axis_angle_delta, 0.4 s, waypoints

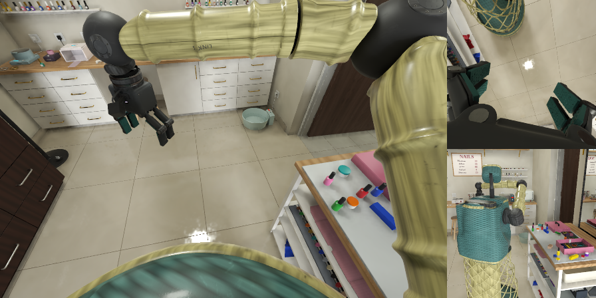R 391 371 290, 0 0 -100, 0 100 0, 112. Base. Head 23 45. Camera 126 32 614, 65 27 -71, 39 -92 0

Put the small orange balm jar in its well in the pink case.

position: 0.0 -0.1 0.0
base: 0.0 0.0 -13.6
